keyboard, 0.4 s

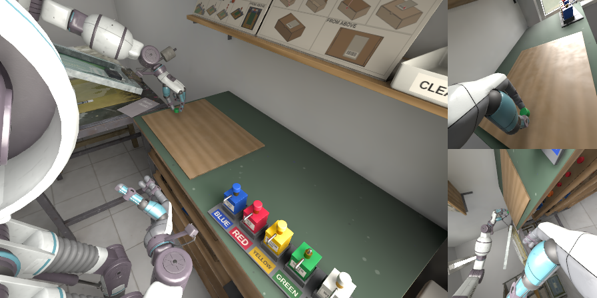R -229 490 434, -70 -50 51, 10 64 76, 119, tips 21 -14 152, 30 130 154, 6 130 155. L -217 566 1007, 0 100 0, -97 0 25, 5, tips 21 -40 153, 23 -79 154, 9 -54 84. Base. Camera 1395, 2 63 78, 100 -3 0

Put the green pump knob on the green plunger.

L> d46 r27 s80 e3 x5 middle 0 0 -4
